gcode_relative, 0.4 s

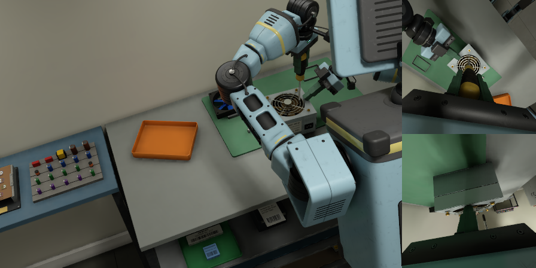R 553 21 113, 3 80 -60, -100 3 0, 0. L 520 63 284, 0 -1 -100, -54 84 -1, 31. Base. Camera -572 575 1235, 69 -10 -71, -26 -96 -13

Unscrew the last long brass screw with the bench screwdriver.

T1 G91 G1 X0.0 Y0.0 Z0.0 A0.0 B0.0 C0.0 S0.3
T2 G91 G1 X-16.5 Y-11.3 Z1.0 A-0.1 B-0.3 C-48.1 S0.0
